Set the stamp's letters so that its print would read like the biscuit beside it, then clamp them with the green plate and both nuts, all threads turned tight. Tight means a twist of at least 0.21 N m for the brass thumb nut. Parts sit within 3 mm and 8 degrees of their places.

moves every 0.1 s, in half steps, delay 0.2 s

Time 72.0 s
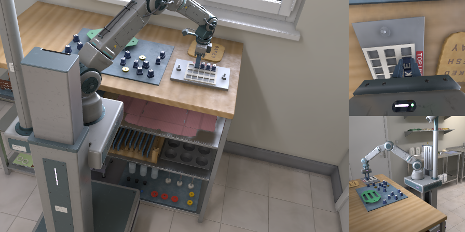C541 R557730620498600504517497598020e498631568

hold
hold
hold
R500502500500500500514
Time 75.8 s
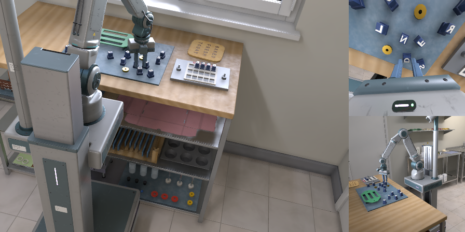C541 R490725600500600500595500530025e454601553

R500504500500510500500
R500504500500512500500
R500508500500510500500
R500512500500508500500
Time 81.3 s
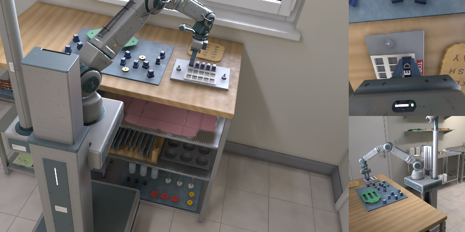C541 R550728621489599495517507598020e497633572

R500506500506500489500
R496506499509500484500
R496508499509500484500
R498508499506500489500
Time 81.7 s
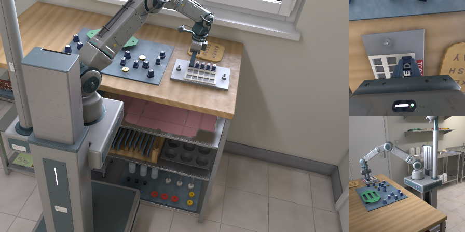C541 R551729622494600497517504598020e496632572

hold
hold
hold
R500502500500500500514
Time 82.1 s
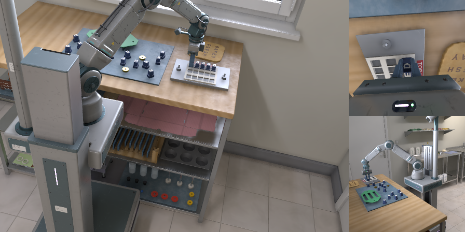C541 R551730621500600501518499598020e493628571

hold
hold
hold
R500494500
R500484500
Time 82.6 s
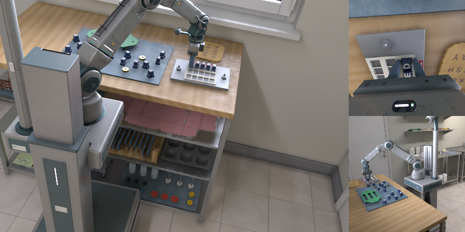C541 R551731621500600501518499598034e493628571

R500470500500498500500
R498454499500494500500
R492446499500486500500
R480446498500474500500
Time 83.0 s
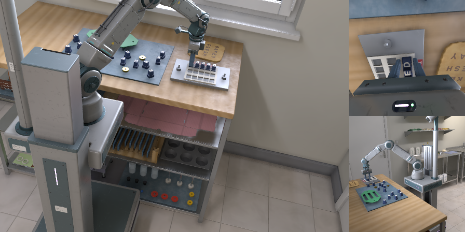C541 R550729621500600501517499598034e492627570

R464458495500464500500
R448474491500460500500
R438490490500460500491
R434496491498462499500
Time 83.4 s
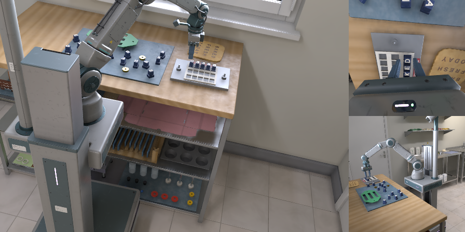C541 R547718621500600501501499600034e488621566

R433500493500462500500
R435500492500462500500
R436500490499462502500e480476477
R435502492497462501500e480478477
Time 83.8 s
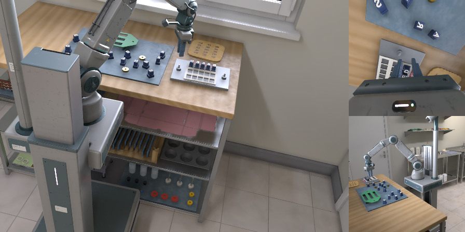C541 R535716619501600500477500597025e482614562

R435504492499460502500
R435506492500460500500
R436510490500462500500
R435516492500462500500
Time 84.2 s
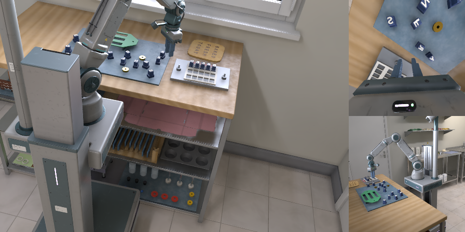C541 R520717617500600500448500586025e478610558

R437520492499462502500
R439522493499462502500
R447522493500466500500
R456522494500470500500
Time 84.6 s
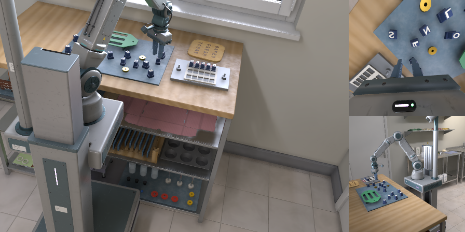C541 R508720616500600500427500568025e473607555

R466518495500478500500
R478512497500486500500
R490506499500492500500
R496502499
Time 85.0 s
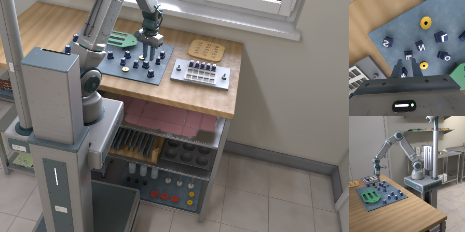C541 R498724614500600500414500551025e471606555

hold
hold
R501508498
R501518498
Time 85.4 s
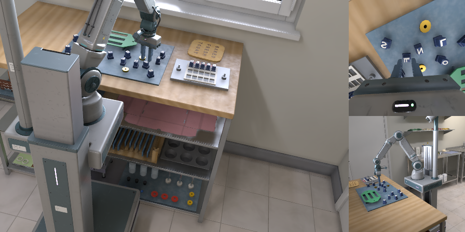C541 R497725614500600500412500548025e471606555

R501526498
R500528500
R500528500
R500524500
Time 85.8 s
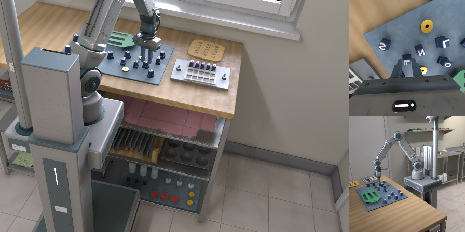C541 R497728614500600500412500548025e472607557

hold
R498504499
hold
R500500500500500500475
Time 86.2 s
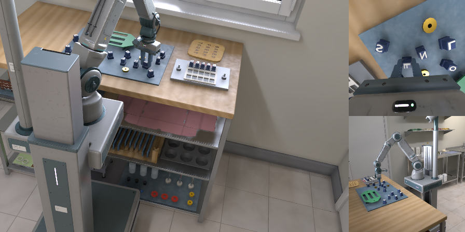C541 R497733614500600500412500548025e474609559

hold
hold
hold
R500494500
R500484500
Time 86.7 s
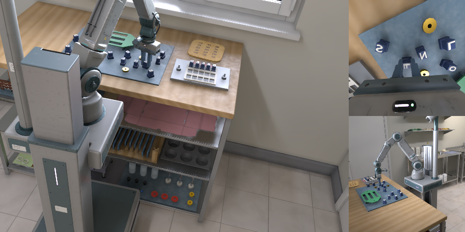C541 R497733614500600500412500548020e474609559

R500466500
R500444500500498500500
R506434500498488499500
R516436497498474499500
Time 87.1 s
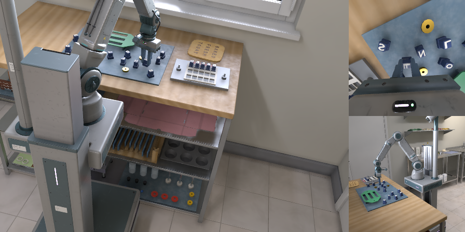C541 R497728614500600500412500548020e472607557

R531452495498464499500
R546470496498460499500
R559488494496458499500
R563496493496458499500
